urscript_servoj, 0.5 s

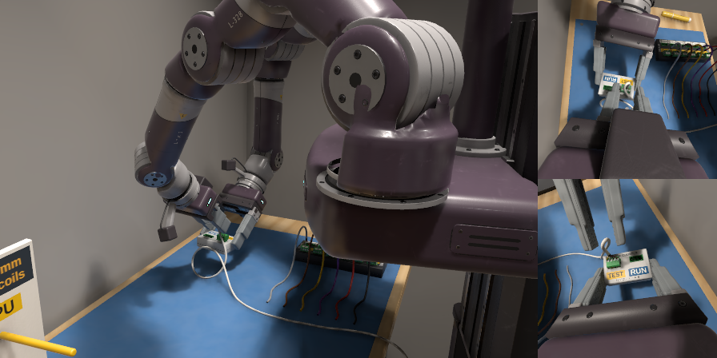R joints 44 58 40 81 68 50 1, 362 -259 67, 29 71 -64, 93 -38 0, 74. L joints -36 49 61 33 66 49 -127, 360 -218 117, -29 -64 -71, -92 38 3, 28. Torso joints 884. Base. Camera 87 665 493, 18 -94 -29, -98 -19 2
servoj([0.7644, 1.0116, 0.7007, 1.4112, 1.1814, 0.8759, 0.0219]) # right
rq_move(53) # right
servoj([-0.6236, 0.8546, 1.0689, 0.5755, 1.1485, 0.8598, -2.2151]) # left
rq_move(178) # left
set_torso([0.884])
set_base([0.000, 0.000, 0.0000])

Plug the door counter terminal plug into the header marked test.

servoj([0.7871, 1.1594, 0.6383, 1.2842, 1.0395, 0.8587, 0.0618]) # right
rq_move(80) # right
servoj([-0.5014, 0.5774, 1.1271, 0.7316, 1.0321, 0.9595, -2.1867]) # left
set_base([0.000, 0.000, 0.0001])
